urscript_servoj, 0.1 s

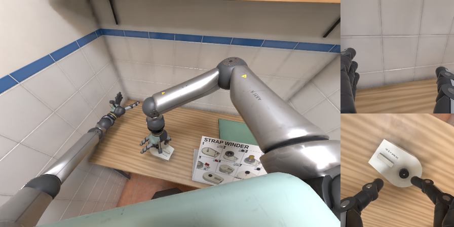R joints 92 10 -111 108 -71 -4 92, 412 -5 151, 1 -2 -100, -8 100 -2, 45, tips 0 -32 145, 23 102 130, 0 30 147, -23 102 129. L joints 30 33 -45 68 1 22 130, 763 172 203, 81 -58 3, -58 -81 -6, 126, tips 0 76 145, 23 -74 147, 0 -74 147, -23 -74 147. Torso joints 864. Camera 131 -12 765, 62 -12 -77, -18 -98 0
servoj([1.6120, 0.1681, -1.9356, 1.8765, -1.2327, -0.0757, 1.6126]) # right
rq_move(165) # right
set_thumb([0.000, -0.032, 0.145]) # right
set_index([0.023, 0.102, 0.130]) # right
set_middle([0.000, 0.030, 0.147]) # right
set_ring([-0.023, 0.102, 0.129]) # right
servoj([0.5248, 0.5758, -0.7782, 1.1883, 0.0119, 0.3769, 2.2732]) # left
rq_move(0) # left
set_thumb([0.000, 0.076, 0.145]) # left
set_index([0.023, -0.074, 0.147]) # left
set_middle([0.000, -0.074, 0.147]) # left
set_ring([-0.023, -0.074, 0.147]) # left
set_torso([0.864])

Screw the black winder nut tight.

servoj([1.6792, 0.1829, -1.9521, 1.9550, -1.2135, -0.0347, 1.6684]) # right
set_index([0.023, 0.102, 0.129]) # right
set_ring([-0.023, 0.103, 0.130]) # right
servoj([0.5259, 0.5782, -0.7766, 1.1923, 0.0103, 0.3738, 2.2755]) # left
set_torso([0.863])
